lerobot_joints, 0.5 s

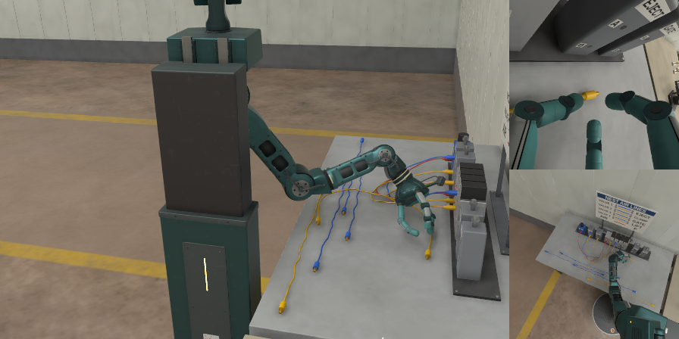R joints 65 27 83 -27 -73 130, 142 -536 60, -74 -37 -56, -64 65 42, 31, tips 0 -23 153, 21 12 152, -21 12 153. Torso joints 663. Base. Camera -1319 -496 874, 87 27 -40, 28 -96 -4
{"j1.pos": 65.0, "j2.pos": 27.3, "j3.pos": 83.0, "j4.pos": -27.4, "j5.pos": -72.9, "j6.pos": 129.9, "grip.pos": 21, "thumb_x.pos": 0.0, "thumb_y.pos": -23.3, "thumb_z.pos": 152.8, "index_x.pos": 20.7, "index_y.pos": 11.9, "index_z.pos": 152.4, "middle_x.pos": -20.6, "middle_y.pos": 11.9, "middle_z.pos": 152.6, "t1.pos": 662.7, "forward.pos": 0.0, "left.pos": 0.0, "turn_left.pos": 0.0}

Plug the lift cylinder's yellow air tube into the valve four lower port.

{"j1.pos": 68.9, "j2.pos": 26.8, "j3.pos": 81.7, "j4.pos": -25.5, "j5.pos": -69.9, "j6.pos": 127.6, "grip.pos": 21, "thumb_x.pos": 0.0, "thumb_y.pos": -23.3, "thumb_z.pos": 152.9, "index_x.pos": 21.1, "index_y.pos": 11.9, "index_z.pos": 152.7, "middle_x.pos": -21.2, "middle_y.pos": 11.8, "middle_z.pos": 152.8, "t1.pos": 662.7, "forward.pos": 0.0, "left.pos": 0.0, "turn_left.pos": 0.0}
